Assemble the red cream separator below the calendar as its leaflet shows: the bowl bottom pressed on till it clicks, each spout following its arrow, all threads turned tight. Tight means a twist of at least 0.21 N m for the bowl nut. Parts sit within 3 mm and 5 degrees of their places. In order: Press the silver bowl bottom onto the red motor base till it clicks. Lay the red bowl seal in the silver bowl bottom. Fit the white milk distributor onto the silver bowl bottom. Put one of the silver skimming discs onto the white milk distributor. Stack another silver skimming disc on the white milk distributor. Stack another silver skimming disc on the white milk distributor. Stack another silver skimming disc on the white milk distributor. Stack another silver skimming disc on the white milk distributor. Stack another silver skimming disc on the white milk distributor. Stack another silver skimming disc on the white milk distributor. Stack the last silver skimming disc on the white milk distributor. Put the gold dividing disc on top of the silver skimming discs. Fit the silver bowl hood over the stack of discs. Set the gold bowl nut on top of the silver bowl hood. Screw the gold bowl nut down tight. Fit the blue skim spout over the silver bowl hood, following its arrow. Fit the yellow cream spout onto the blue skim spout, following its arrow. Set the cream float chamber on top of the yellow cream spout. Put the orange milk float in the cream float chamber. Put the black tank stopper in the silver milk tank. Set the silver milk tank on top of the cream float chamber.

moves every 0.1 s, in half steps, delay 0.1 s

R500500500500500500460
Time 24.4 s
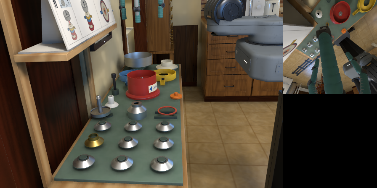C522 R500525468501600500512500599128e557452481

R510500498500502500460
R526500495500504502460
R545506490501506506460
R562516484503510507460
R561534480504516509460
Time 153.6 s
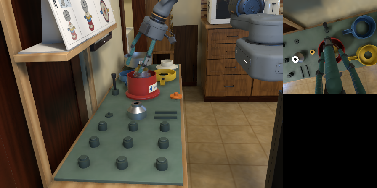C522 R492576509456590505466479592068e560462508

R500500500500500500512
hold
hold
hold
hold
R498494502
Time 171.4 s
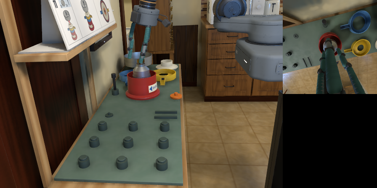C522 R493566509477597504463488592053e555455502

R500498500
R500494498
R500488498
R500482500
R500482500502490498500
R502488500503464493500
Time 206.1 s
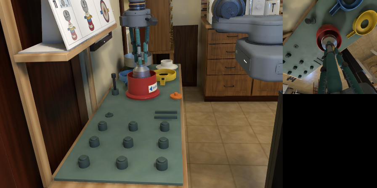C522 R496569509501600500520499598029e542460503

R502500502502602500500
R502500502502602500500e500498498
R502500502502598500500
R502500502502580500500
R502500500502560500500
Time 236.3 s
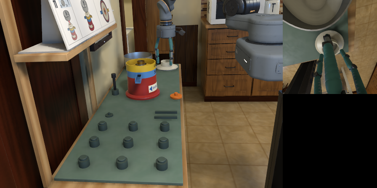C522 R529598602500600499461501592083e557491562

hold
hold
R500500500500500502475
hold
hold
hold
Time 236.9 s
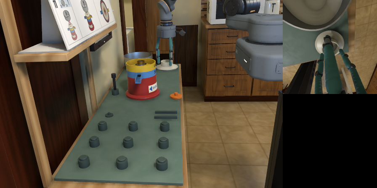C522 R529598602499600500461500592070e558490562

hold
hold
R500498500
R500486500500500498493
R499472496
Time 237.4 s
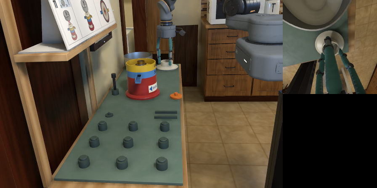C522 R529597601500600500461500592064e558490562

R493458475
R489450451
R483446428
R480444414
R477444407
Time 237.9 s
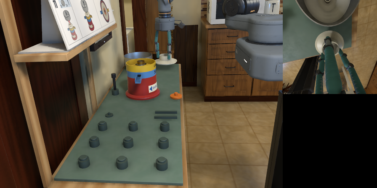C522 R526585590500600501461499592064e558479554

R476446405
R474450405
R474452405498500500500
R474452403
R473452401
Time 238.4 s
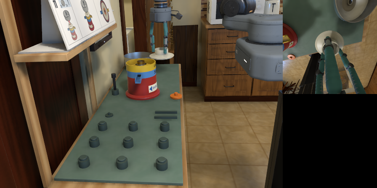C522 R520571565499600501461499592064e558464535

R472454402
R470456402
R468458402e504484446
R468460402
R466462403
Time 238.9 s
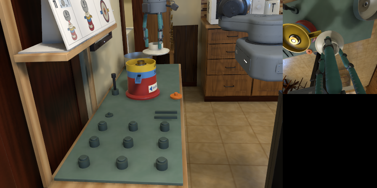C522 R512559539500600501461499592064e560456518

R461466401
R455474403
R452482407
R454498427
R457514453
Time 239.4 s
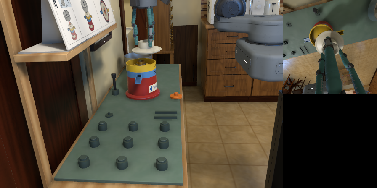C522 R501552513500600501461499592064e556454505

R469524477
R487526494
R498522500
R500514502
R500506500
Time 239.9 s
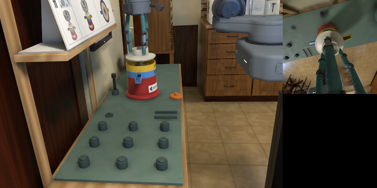C522 R496558509500600500461500592064e549457502

R500502500
hold
hold
R500506502
R498514502500500502500
R498514500
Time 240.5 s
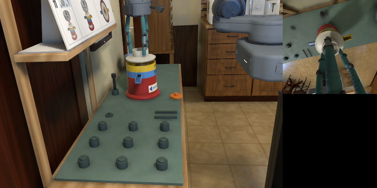C522 R496559509500600500461499592064e548457502

R500510498
R502508500
R502512500
R500510500
R500508500
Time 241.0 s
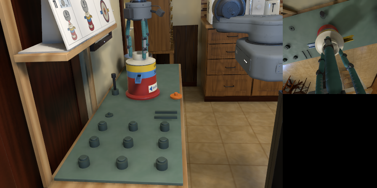C522 R496563509499600500461499592064e547458502

hold
hold
hold
R500502500500500500514
hold
R498500500
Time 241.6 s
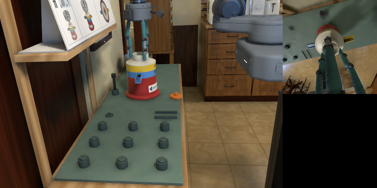C522 R496563509499600500461499592066e547458503

hold
hold
hold
R500494500
R500486500
R500476500
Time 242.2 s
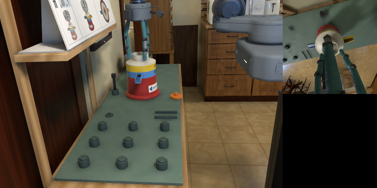C522 R496563509499600500461499592079e547458502

R500468500
R502472500
R502486500
R500498500
hold
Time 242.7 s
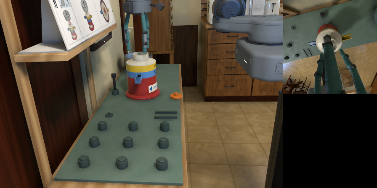C522 R496556509499600500461499592078e550456502

hold
R510490498500500500460
R522482496500500500460
R541478490500500500460
R558484483
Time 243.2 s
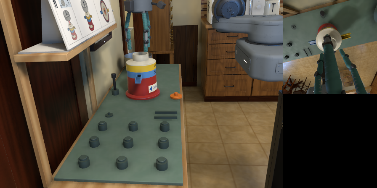C522 R498555509499600501461499592078e552455502

R573504474
R579528467
R577550465498500498460
R571566466498500498466
R562576470e492502501
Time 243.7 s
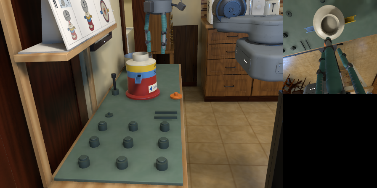C522 R517559502498600501461499592055e567451499

R552584472499500496500e469510506
R541590478e448522506
R532592484e437534500
R520582488e440540497
R511568492e453540497
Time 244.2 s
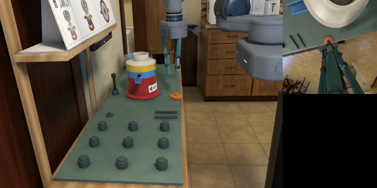C522 R530582495500600501461499592030e557455499

R504548497e469536500
R500532500
R500522500
R500514500
R500506498
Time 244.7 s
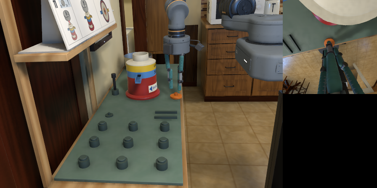C522 R531594495500600500461500592030e548464498

R500502500
hold
hold
R496510501e500508502
R496520501e494520501
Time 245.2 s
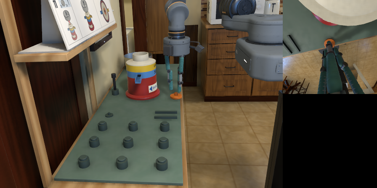C522 R531595495500600500461500592030e547464498

R498524502e490524502
R498520500e487518498
R500516500e496516501
R500512500
R500506500
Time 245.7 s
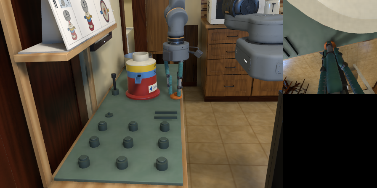C522 R531601495500600500461500592030e545469498

hold
hold
hold
R500500500500500500479
hold
hold
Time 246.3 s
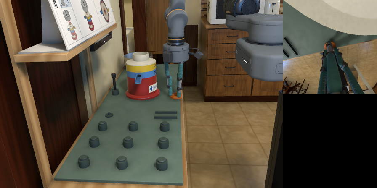C522 R531601495500600500461500592030e545470498

hold
hold
hold
hold
hold
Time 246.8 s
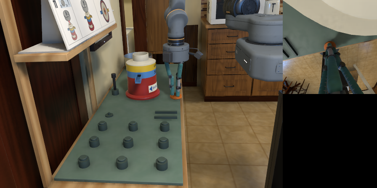C522 R531601495500600500461500592013e545470498

R500492500
R500480500e528488507
R500462500
R498444502
R493428503
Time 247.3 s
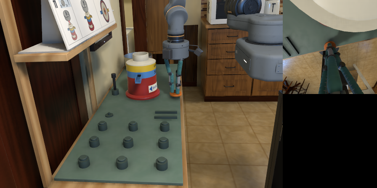C522 R531597495500600500461500592013e550467499

R483414507
R474406511
R466406514
R457410518
R447416522
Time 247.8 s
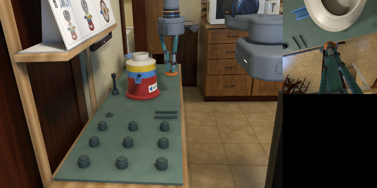C522 R525574497499600500461500592013e564456503

R438422526
R432430529
R427438532
R421446533
R426466530
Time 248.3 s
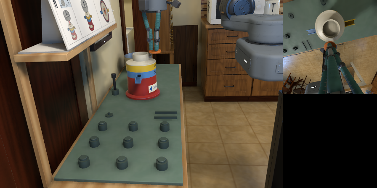C522 R509554504500600500461500592013e563455505

R442492525
R463510517
R483520507
R496522501
R500516500
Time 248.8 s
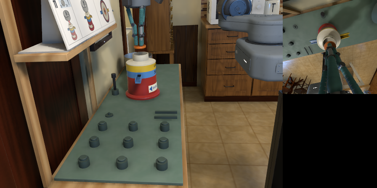C522 R496551509501600500461500592013e552459506

R500510500
hold
hold
hold
R500508500
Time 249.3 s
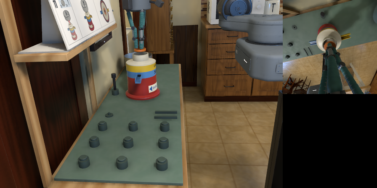C522 R496554509500600500461500592013e551459506

R500518500498500500500
R500520500
R500516500
R500518500
R500524500
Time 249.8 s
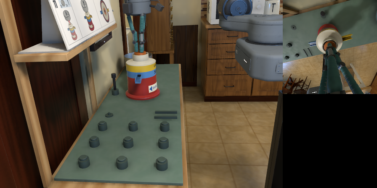C522 R496558509500600499461501592013e550460507

R500522500
R500516500
R500510500
R500506500
R500504500
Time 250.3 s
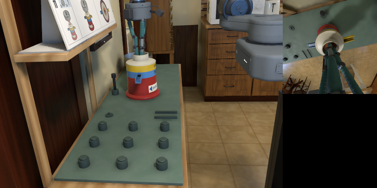C522 R496563509500600499461501592013e549461507

hold
hold
R500502500500500500510
R500502500500500500507
hold
hold
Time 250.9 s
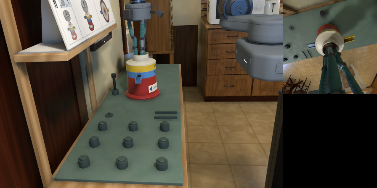C522 R496563509500600499461500592020e548461507

R500494500
R500486500
R500476500
R500468500
R500472500
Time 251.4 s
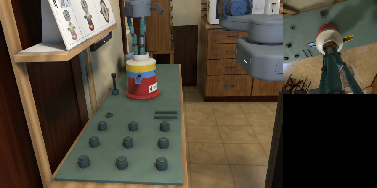C522 R496559509500600499461501592020e550460507

R500486500
hold
hold
hold
R493494507498502502520
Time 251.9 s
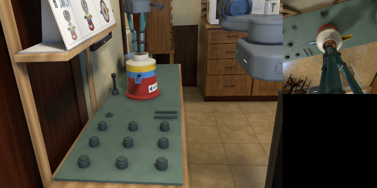C522 R496557509500600499461500592020e551459507

R483490515497504505500
R469494528493506507500
R456502537490510512500
R440518540485516519500e488528543
R432536537480522522500e485536550
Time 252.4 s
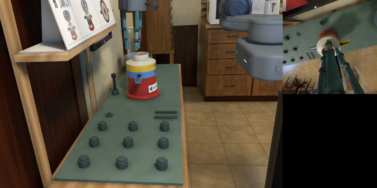C522 R488556515493600493467504594040e549461511

R435556524476522525500e482536546
R443568511476520525500
R459564499483516519500
R475550495488512512500
R484536493493506507500
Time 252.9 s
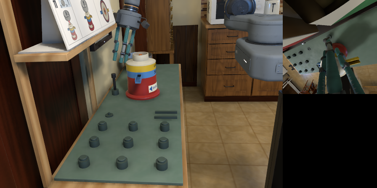C522 R474571519473594478482517597040e543471521

R490526492
R495518495
R497512496
hold
hold
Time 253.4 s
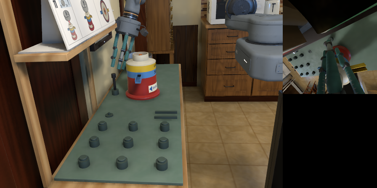C522 R472577517471593477483519597040e541475522

hold
R494512491
R489522484
R487530482
R488532490
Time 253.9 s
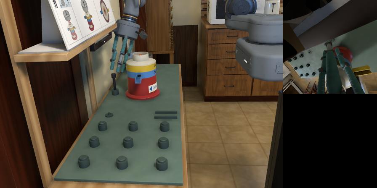C522 R470580515471593477483519597040e539476522

R491526494
R493518497
hold
R500502498
hold
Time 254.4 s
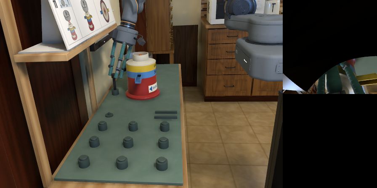C522 R468585514471593477483519597040e536480521

hold
R500500500500502502475
hold
R500500500500500500500
hold
hold
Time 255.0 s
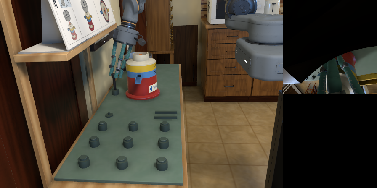C522 R468585514470593477484519597029e536480521

hold
hold
hold
R500498500
R500486500
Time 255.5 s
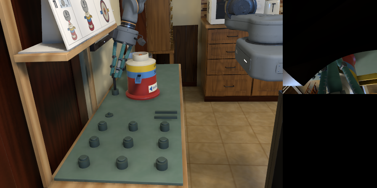C522 R468585514470593477484519597023e536480521

R500470500
R501452504
R504442511
R512448543500504500500
R522460577500506500500
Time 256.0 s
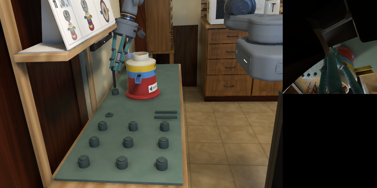C522 R469576515470593477484518597023e539475520

R528470598498508500500
R532474604498510498500
R530476604500512500500
R529478602502514500500
R532480604502514500500
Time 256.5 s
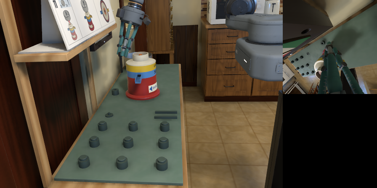C522 R476567539468593479492519598023e547473532

R532482606500514500500
R530486606500516500500
R530488604500516500500
R530490604502514500500
R530492604502514500500
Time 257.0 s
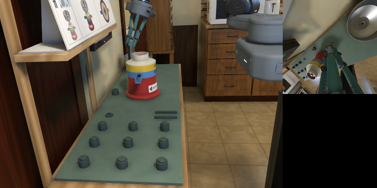C522 R484562567466593483505520598023e553476544

R530498604500514500500
R530506604500514500500
R530518604502512500500
R526530595502510502500
R517542572502508502500
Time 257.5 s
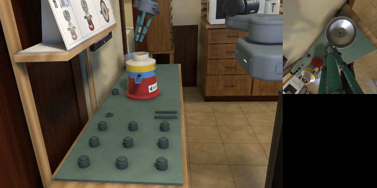C522 R492563595465593487517520597023e554489559

R510550545502506502500
R502544522502504500500
R499534508
R498522500
R500514500
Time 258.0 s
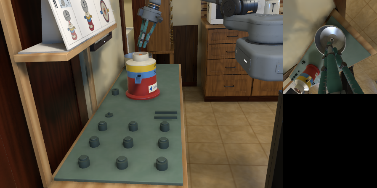C522 R495574606464593490522519596023e554502565

R500506500
hold
hold
R491506494
R481514487500500498500
